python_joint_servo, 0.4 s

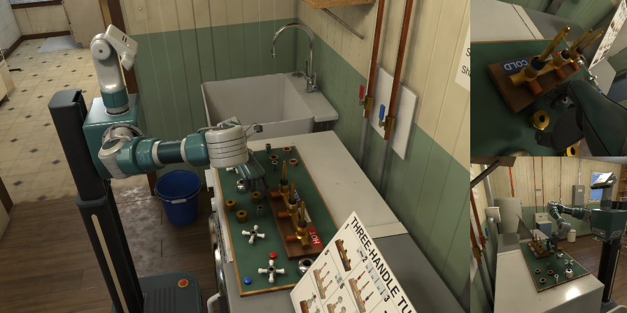R joints 108 29 -117 121 -103 99 -29, 453 -109 58, 0 1 -100, 47 -88 -1, 47, tips 15 16 124, 24 78 125, 7 78 125, -10 40 66, -22 39 59. Torso joints 639. Base. Camera 296 -1163 903, 8 83 -55, 99 -13 -6
arm.servo_j([1.893, 0.513, -2.036, 2.110, -1.794, 1.733, -0.507])
arm.gripper.move(0.047)
arm.move_thumb(0.015, 0.016, 0.124)
arm.move_index(0.024, 0.078, 0.125)
arm.move_middle(0.007, 0.078, 0.125)
arm.move_ring(-0.010, 0.040, 0.066)
arm.move_little(-0.022, 0.039, 0.059)
torso.move(0.639)
base.move(0.000, 0.000, 0.000)

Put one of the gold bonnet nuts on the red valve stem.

arm.servo_j([1.848, 0.501, -2.063, 2.102, -1.842, 1.711, -0.479])
arm.gripper.move(0.046)
arm.move_index(0.024, 0.078, 0.126)
arm.move_middle(0.007, 0.077, 0.125)
arm.move_little(-0.021, 0.039, 0.059)
